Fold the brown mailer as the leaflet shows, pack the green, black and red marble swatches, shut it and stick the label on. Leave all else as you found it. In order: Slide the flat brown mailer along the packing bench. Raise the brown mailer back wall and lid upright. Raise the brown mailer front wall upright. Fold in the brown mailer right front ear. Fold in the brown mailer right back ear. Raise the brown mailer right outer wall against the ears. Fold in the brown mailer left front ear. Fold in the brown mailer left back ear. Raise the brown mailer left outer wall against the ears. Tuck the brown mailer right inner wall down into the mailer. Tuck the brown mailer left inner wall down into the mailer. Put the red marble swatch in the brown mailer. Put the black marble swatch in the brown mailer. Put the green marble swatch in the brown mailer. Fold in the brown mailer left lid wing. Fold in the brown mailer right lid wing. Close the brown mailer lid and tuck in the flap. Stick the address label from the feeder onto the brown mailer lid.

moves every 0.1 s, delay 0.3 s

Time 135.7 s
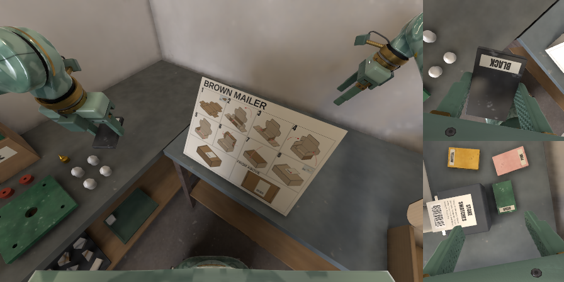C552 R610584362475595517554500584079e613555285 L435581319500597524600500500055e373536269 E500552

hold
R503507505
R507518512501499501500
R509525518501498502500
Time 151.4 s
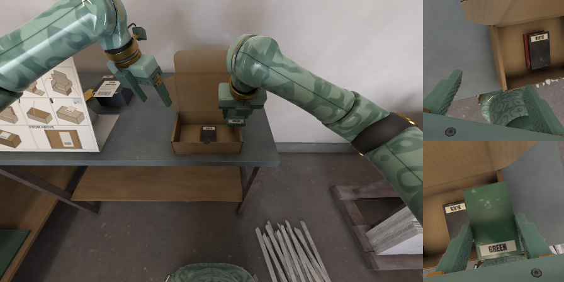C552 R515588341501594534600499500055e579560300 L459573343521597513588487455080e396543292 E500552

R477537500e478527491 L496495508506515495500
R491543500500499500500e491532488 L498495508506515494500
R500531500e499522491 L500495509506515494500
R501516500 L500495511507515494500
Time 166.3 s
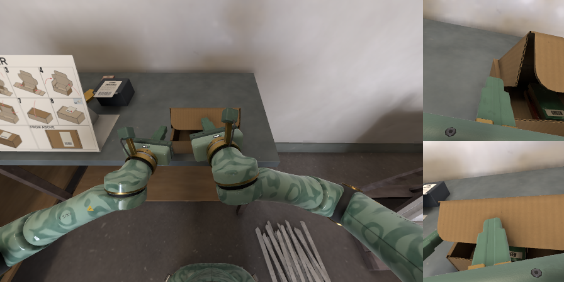C552 R498581330472527592596500529000e578596278 L466592336517525595599500483000e393594255 E500552

L505506509491507502500
L503510505494505501500
L502513501
L500509500
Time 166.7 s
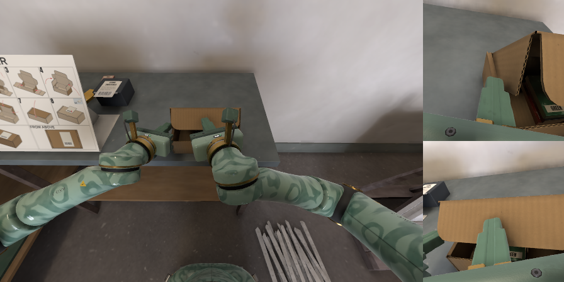C552 R498581330472527592596500529000e578596277 L468595340526539588596500472000e390588261 E500552

hold
hold
R497507504
R493513505
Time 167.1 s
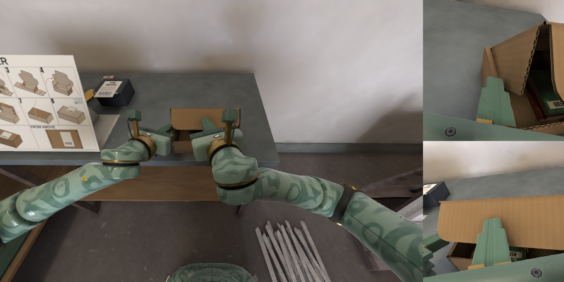C552 R498581330472527592596500529000e578596278 L469597341528539588595499470000e390588261 E500552

R494518504499500500500
R498521504
R500524501e507502496
R500526498e508503494 Le500498503
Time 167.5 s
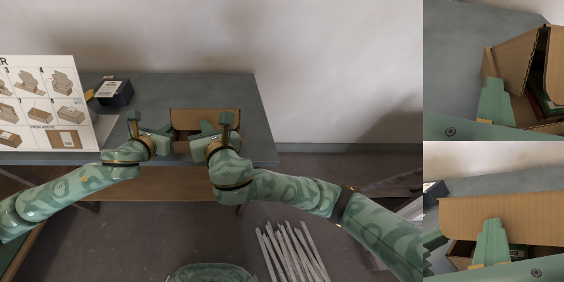C552 R496584331472527592596500529000e578597277 L468597341528539588595499470000e390588261 E500552

R501523497e506503493
R501520498e505503494
R501517499e503502496
R501513499
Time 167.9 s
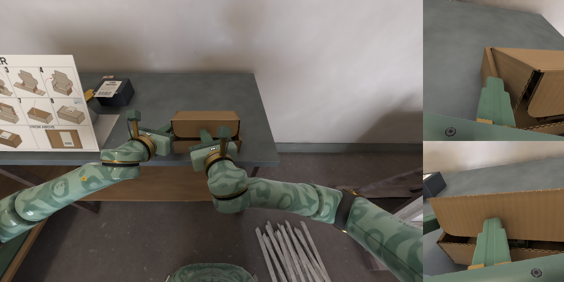C552 R496595329472527592596500529000e581599274 L469597341528539588595499470000e389587261 E500552

hold
R501504502
hold
hold
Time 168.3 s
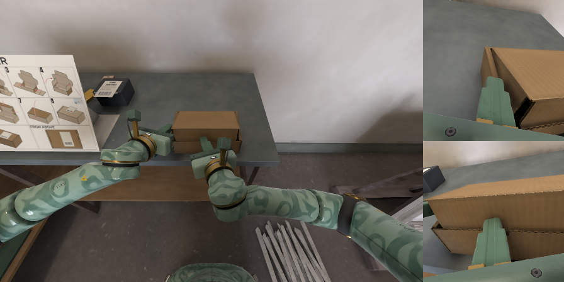C552 R496599328472527592596500529000e582599273 L469597341528539588595499470000e389587261 E500552

R501497496
R505492488500501500500 L501501500498500501500
R522488487501501500500e518500491 L501483500496502502500
R542487490501501500500e540491490 L506463498495505502500
R553487495502501500500e552482488 L525465492495508502500
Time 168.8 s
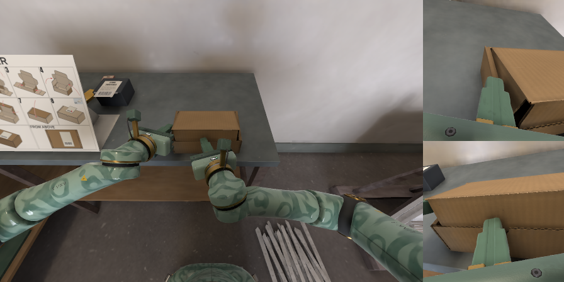C552 R496599326472527592596500529000e582601271 L469597341528539587595499470000e390587261 E500552

R551488499502500500535e554476488 L542480486494510503500
R535491503504499498500e538478493 L541493487495509502500
R517494504506498494500e520485499 L532501489496506502500
R507494504506498493500e511489502 L526504490497505501500
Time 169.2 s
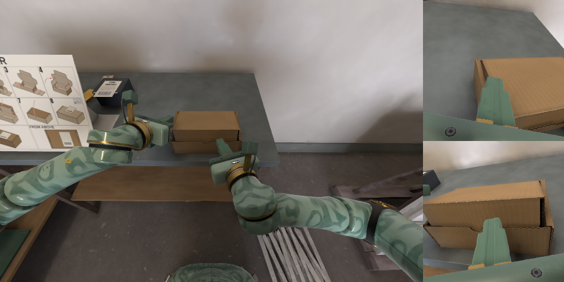C552 R514593322473525593596499528000e602594266 L476586338534547582592500461000e394583272 E500552

R506494504506498492500 L525506491498505501500
R510493506508495490500 L519516496
R512491508510493487500 L511526502499501500500
R512490508510493486500 L506525502
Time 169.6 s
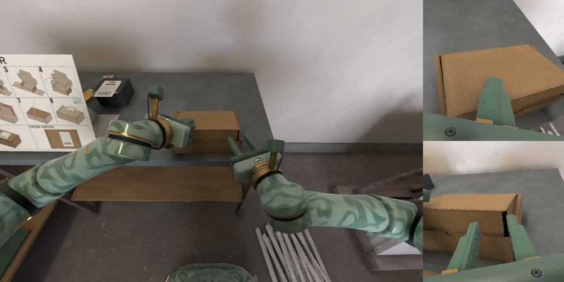C552 R521590323472521594595491530035e608589265 L488585334540552576588500453000e402585277 E500552

R512490508509493486500 L503520499
R512489509508493485500 L502515498
R511489511507494484500 L501511498
R509489512507494484500e512474503 L500507499
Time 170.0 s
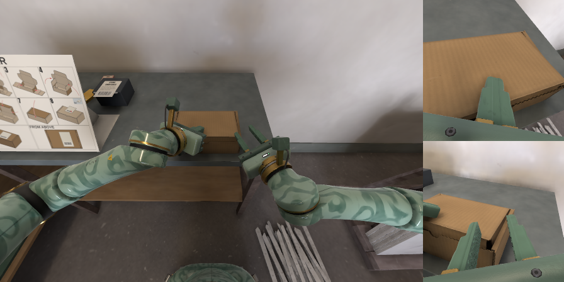C552 R527586327466513593587466536035e618577266 L495595333542553574587500451000e406590275 E500552

R507490512507494485500e510475503 L500508499
R505490512508494485500 L500508500499500501500
R503491512508493485500 L498505501498500502500
R502492512508493485500 L493489501494502504500e495485513
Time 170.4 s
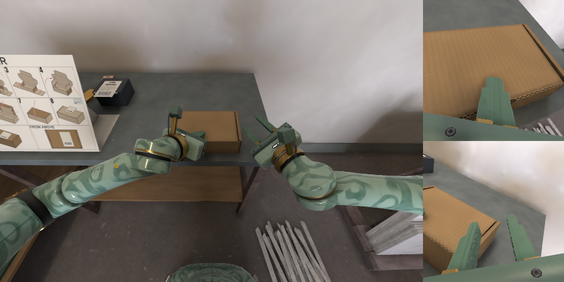C552 R531582331461512591574445539035e623568266 L495598333542552574587500451000e406591274 E500552

R501491513509493486500 L487473500491505506500e489470522
R499490513510493486500 L479469495490507507500
R499490512510493486500 L471479489489507507500
R499490513510493485500 L463487486489507507500
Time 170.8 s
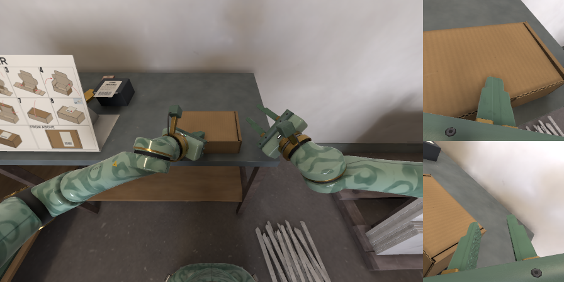C552 R532578337453510588552423537035e626559267 L493595333542557571586501449000e403585278 E500552

R499490514509494485500 L457492484489507508500
R498490514509494486500 L454492483489507508500
R498490514510493486500 L454492482489507507500
R499491514510493486500 L454492482489507507500
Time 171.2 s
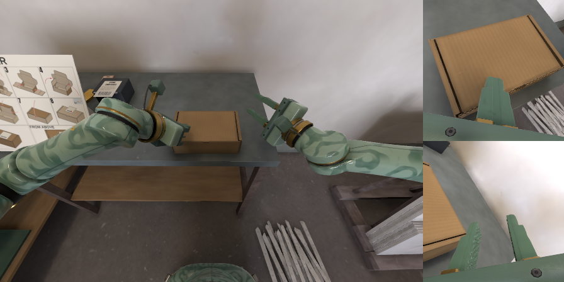C552 R532573343446509584529409529035e626553269 L479588328541572556580501440000e390571277 E500552

R497491515509494487500 L457493483490507507500
R484494520505496492500 L474495489494504505500
R471498527e474493533 L490497496
R465500530 L498499500
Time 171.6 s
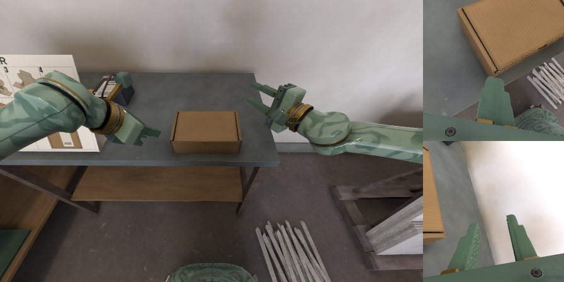C552 R531570350440509579506402516035e625548272 L459585321537584540573500432000e376559267 E500552

R464499529
R464498528
R464498529
R464499530
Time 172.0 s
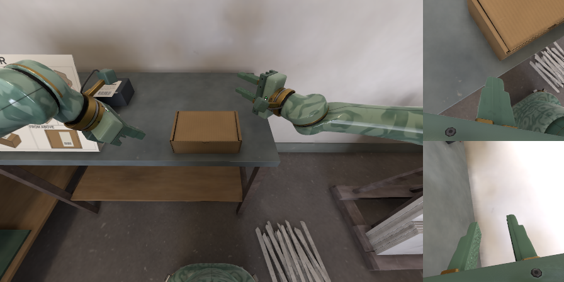C552 R521569360438510578501401514035e616546283 L455584319535587536572500430000e375557266 E500552

R465499529
R465499528
R467499527
R480499516
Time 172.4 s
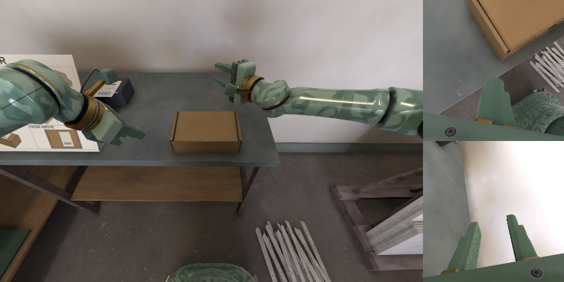C552 R503568376438510578501401514035e595547297 L455584319535587536572500430000e375557266 E500552

R494499504
R500499499
R500500499500500500500
hold
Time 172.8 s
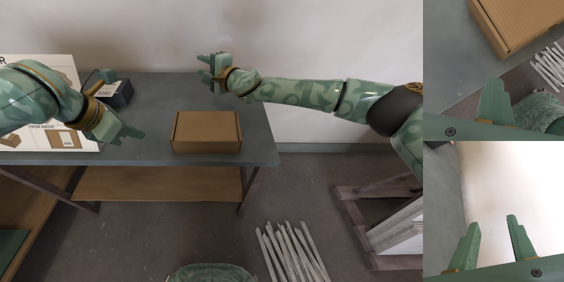C552 R492568385438510578501401514035e584547301 L455584319535587536572500430000e375557266 E500552

hold
hold
B500503501
B501512503
